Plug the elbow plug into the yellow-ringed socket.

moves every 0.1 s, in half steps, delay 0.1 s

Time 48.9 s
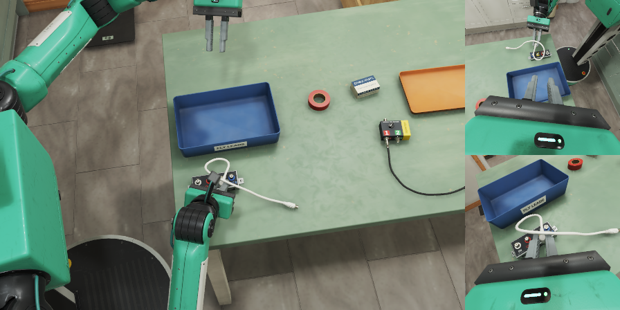C560 R471778390523560577596500471012e441798273 L471727453489571430403508523022e390724496

R490506537
R493508521
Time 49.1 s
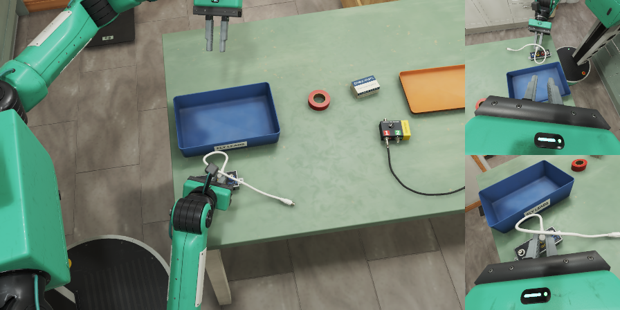C560 R470779395523560577596500471012e441798278 L471727453489570430403508523022e390724496

R497508507
hold
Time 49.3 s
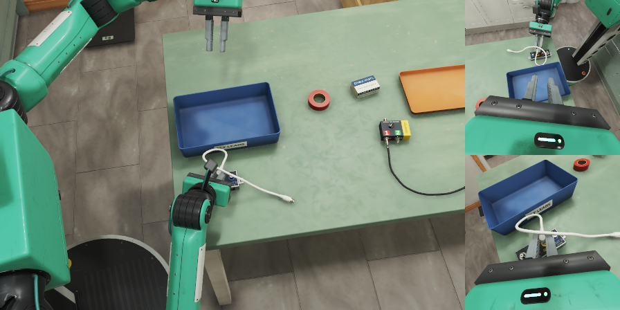C560 R470780397523560576596500471012e441799280 L471727453489570430403508523022e390724496

R499500497
hold
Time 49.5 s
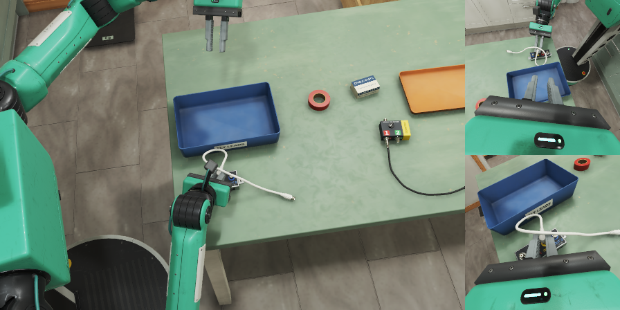C560 R470780397523560577596500471012e440799280 L471727453489571430403508523022e390724496

hold
hold
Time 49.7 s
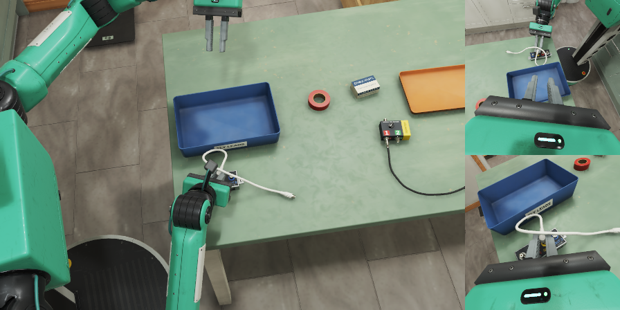C560 R470780397523560577596500471012e440799280 L471727453489571430403508523022e390724496

hold
hold
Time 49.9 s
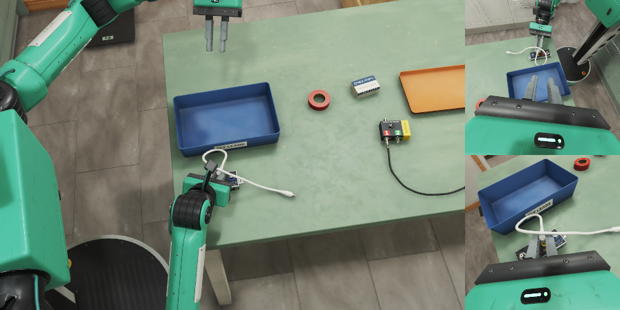C560 R470780397523560577596500471012e440799280 L471727453489570430403508523022e390724496

hold
R500498496
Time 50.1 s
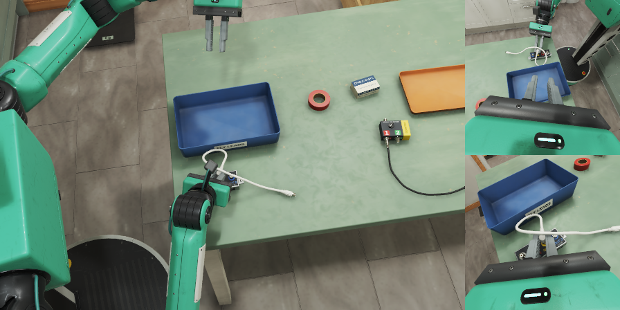C560 R470780397523560577596500471012e440799280 L471727453489570430403508523022e390724496

hold
R499498497
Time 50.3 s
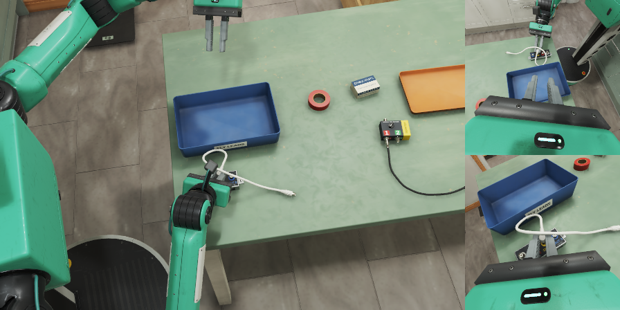C560 R470780397523560577596500471012e440799280 L471727453489570430403508523022e390724496

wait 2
R498500499
R499504502
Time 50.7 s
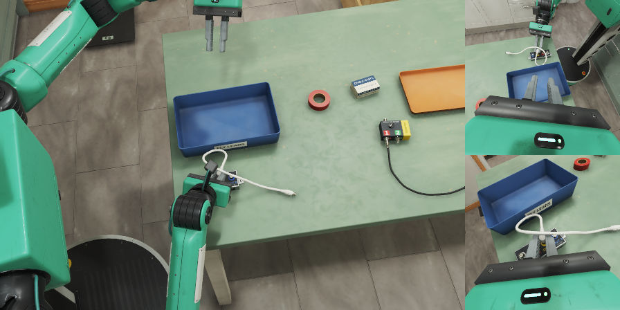C560 R470780397523560577596500471012e440799280 L471727453489570430403508523022e390724496

R499508502
R498510499
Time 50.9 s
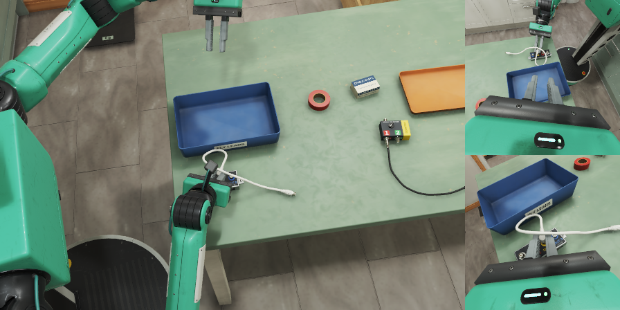C560 R470781398523560577596500471012e440799280 L471727453489570430403508523022e390724496

R499510497
R499512497
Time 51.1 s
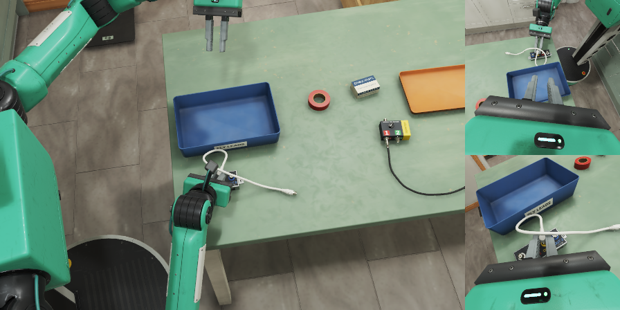C560 R470782398523560577596500471012e439799280 L471727453489570430403508523022e390724496

R499512497
R499514497
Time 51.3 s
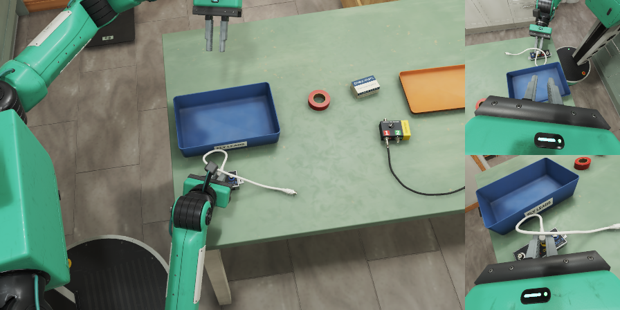C560 R470782398523559577596500471012e439800279 L471727453489571430403508523022e390724496

R499512497
hold
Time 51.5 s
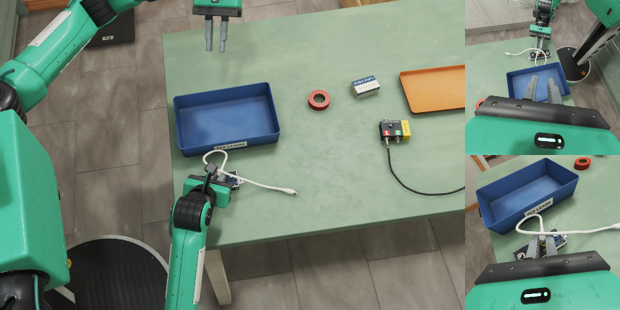C560 R470782398523559577596500471012e439800279 L471727453489571430403508523022e391724496

hold
R499518497
R499526497
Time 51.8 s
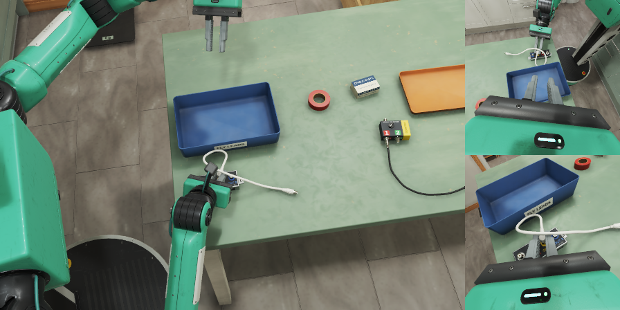C560 R470782398523559577596500471012e439800279 L471727453489571430403508523022e391724496

hold
R499520497
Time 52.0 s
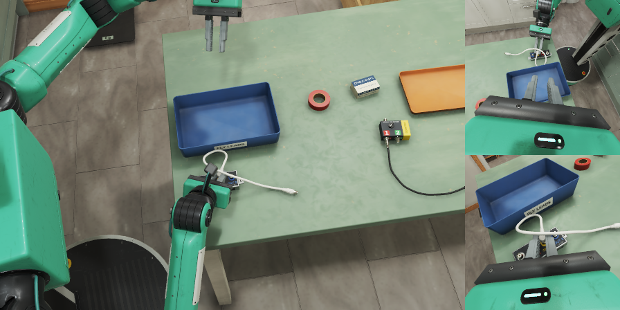C560 R470783398524558578596500471012e438800279 L470727453489571430403508523022e391724496

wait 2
R499512497
R499506497
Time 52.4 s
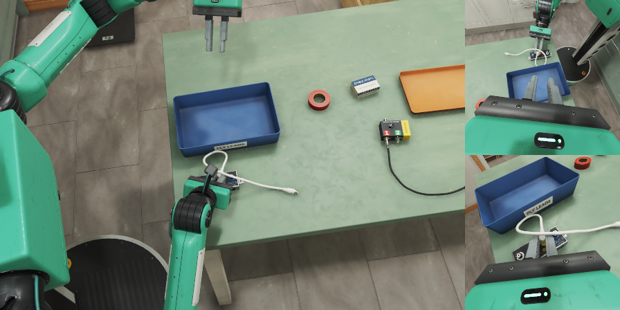C560 R470784398524558578596500471012e438800278 L471727453489571430403508523022e391724496

R499500497
R499494497
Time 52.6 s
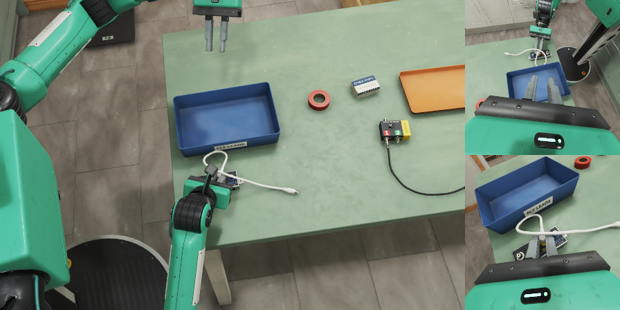C560 R470784398523559578596500471012e438800279 L471727453489570430403508523022e391724496

hold
hold
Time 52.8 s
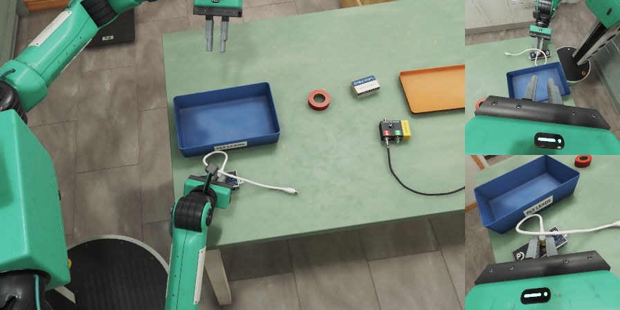C560 R470784398523560577596500471012e439800279 L471727453489570430403508523022e391724496

R499496497500500500513
R499498497
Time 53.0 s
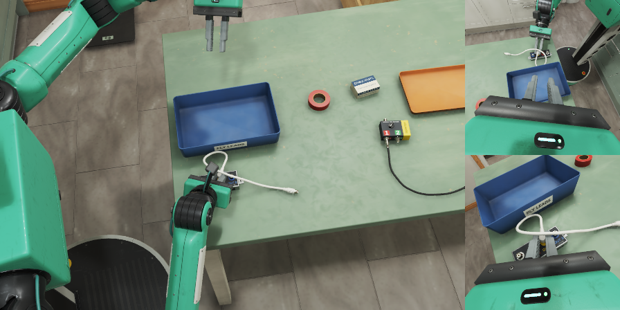C560 R470784398523560577596500471012e439800279 L471727453489570430403508523022e391724496

hold
R498500495
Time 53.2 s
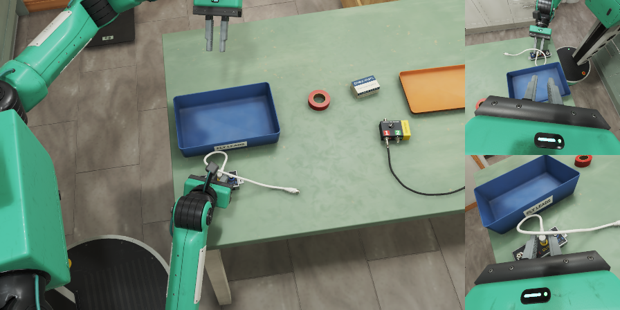C560 R470783398523560577596500471025e439800279 L471727453489571430403508523022e390724496

R495494487 L499498497
R493484477
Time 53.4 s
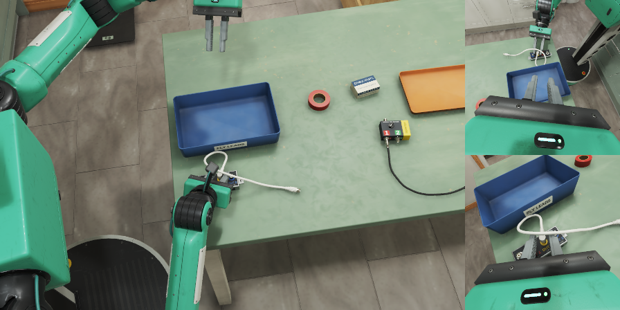C560 R470783397523560576596500471025e439800279 L471727453489570430403508523022e390724496

R490476465
R487470455
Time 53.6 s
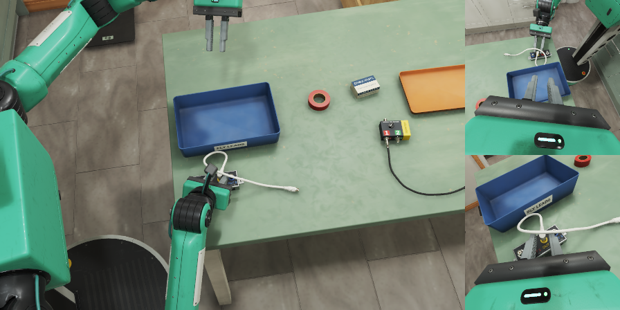C560 R469782396523560577596500471025e439799278 L471727453489570430403508523022e391724496

R482456446
R480444441e510490474
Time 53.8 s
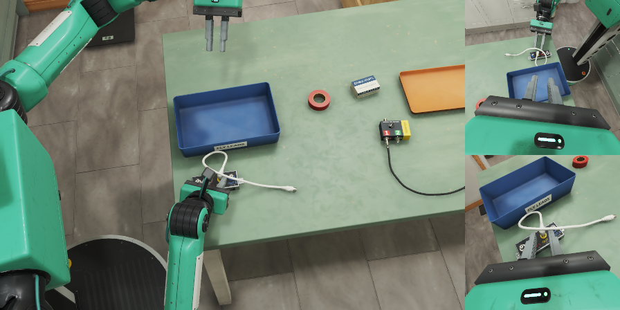C560 R468779391523560577596500471025e440799275 L471727453489570430403508523022e391724496

R480434436
R480432436
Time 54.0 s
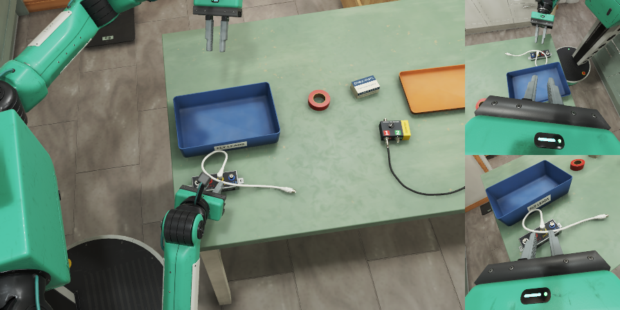C560 R466773385523560577596500471025e441798272 L471727453489570430403508523022e391724496

R483444449
R488462464
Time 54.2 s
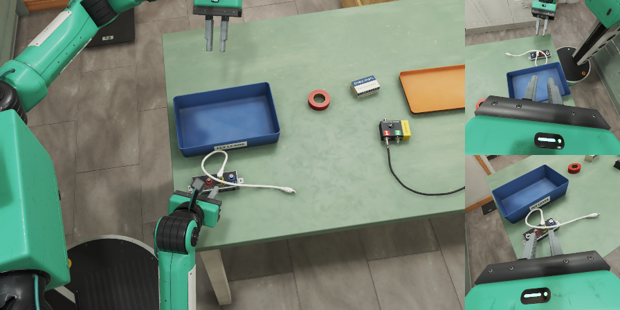C560 R464766378523560577596500471025e443796269 L471727453489570430403508523022e390724496

R493480482
hold
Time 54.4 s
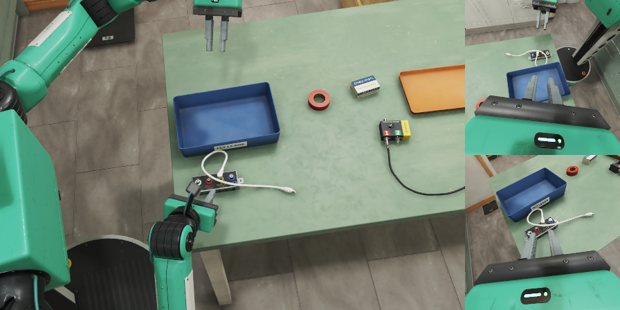C560 R463762374523560577596500471025e444794267 L471727453489570430403508523022e390724496

hold
R499498497
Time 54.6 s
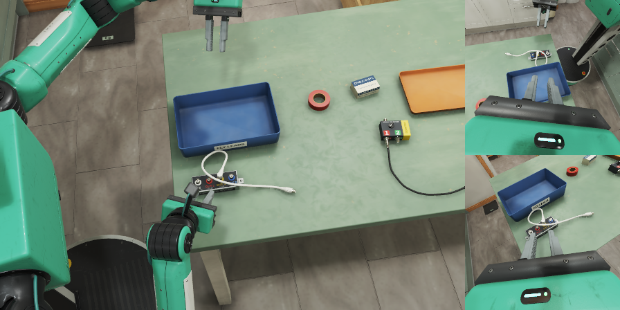C560 R462761374523560577596501471025e445794267 L471727453489570430403508523022e390724496

hold
hold
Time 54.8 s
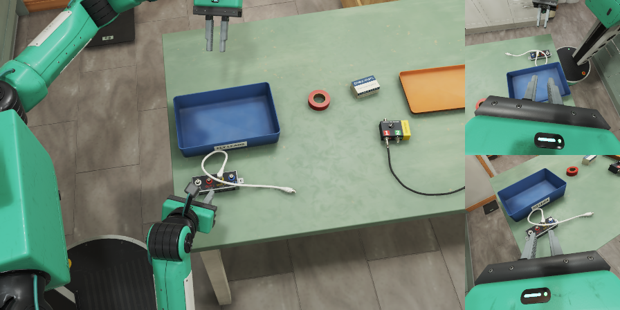C560 R462761374523560576596501471025e445794267 L471727453489570430403508523022e391724496

hold
hold
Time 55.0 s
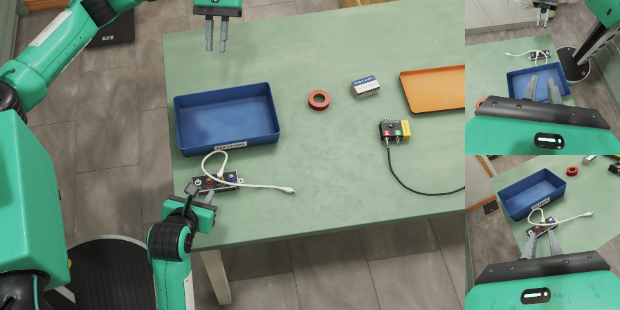C560 R462761374523560577596501471025e445794267 L471727453489570430403508523022e391724496

hold
hold
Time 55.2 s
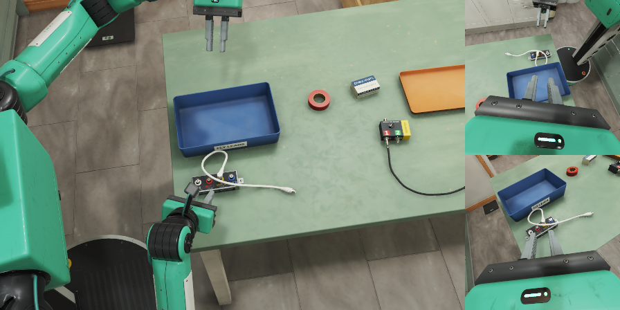C560 R462761374523560576596501471025e445794267 L471727453489571430403508523022e391724496

done
